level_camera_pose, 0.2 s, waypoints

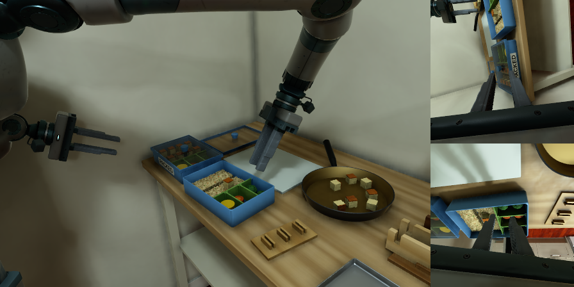R 81 409 755, -47 87 -17, 32 -1 -95, 31. L -338 355 840, 82 44 37, -39 89 -22, 30. Base. Camera 512, -4 41 91, 100 9 0
R520602439453587483532499405031 L416589460582544537461589478030 B500500500

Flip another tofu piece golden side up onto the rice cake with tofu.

R532604436474596496514500401031 L415589460
